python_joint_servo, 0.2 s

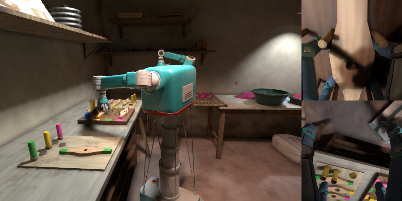R joints 45 103 -22 110 -69 105 119, 339 -470 311, 0 0 -100, 0 100 0, 126, tips 0 -73 123, 72 0 123, 0 72 123, -72 0 123. L joints 82 28 -84 61 -89 76 122, 561 126 49, 1 0 -100, 30 95 0, 77, tips 0 46 123, 45 0 123, 0 -44 123, -45 0 123. Torso joints 474. Base. Camera -520 1079 499, 52 -82 -25, -84 -54 -1
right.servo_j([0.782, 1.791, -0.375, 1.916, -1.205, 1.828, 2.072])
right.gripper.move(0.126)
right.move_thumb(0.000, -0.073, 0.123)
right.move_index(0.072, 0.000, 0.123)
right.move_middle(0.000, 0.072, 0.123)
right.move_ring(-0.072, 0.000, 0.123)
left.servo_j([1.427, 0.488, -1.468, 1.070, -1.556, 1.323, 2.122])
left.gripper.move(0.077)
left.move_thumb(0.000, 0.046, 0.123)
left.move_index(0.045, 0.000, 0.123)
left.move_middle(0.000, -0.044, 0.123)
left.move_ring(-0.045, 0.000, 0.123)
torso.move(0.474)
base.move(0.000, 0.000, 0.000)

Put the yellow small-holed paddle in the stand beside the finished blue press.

right.servo_j([0.783, 1.790, -0.375, 1.916, -1.205, 1.829, 2.072])
left.servo_j([1.426, 0.487, -1.470, 1.070, -1.558, 1.322, 2.123])
left.gripper.move(0.080)
left.move_thumb(0.000, 0.048, 0.123)
left.move_index(0.047, 0.000, 0.123)
left.move_middle(0.000, -0.046, 0.123)
left.move_ring(-0.047, 0.000, 0.123)
